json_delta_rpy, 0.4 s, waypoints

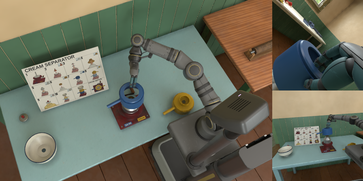R 400 300 1002, -36 24 -90, -75 50 44, 22, tips 12 21 105, 17 55 105, 3 57 105. Base. Camera -139 610 2266, 36 -22 -91, -42 -90 5

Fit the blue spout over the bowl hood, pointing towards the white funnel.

{"arm": {"position": {"x": 0.0, "y": 0.0, "z": -25.0}, "rotation": {"roll": 2.7, "pitch": -3.3, "yaw": 0.8}, "grip": 0.09, "thumb": {"thumb_x": 0.0, "thumb_y": 12.9, "thumb_z": -4.0}, "index": {"index_x": 0.3, "index_y": -7.5, "index_z": -2.2}, "middle": {"middle_x": 0.3, "middle_y": -4.8, "middle_z": -1.8}}, "base": {"forward": 0.0, "left": -0.2, "turn_left": 0.0}}
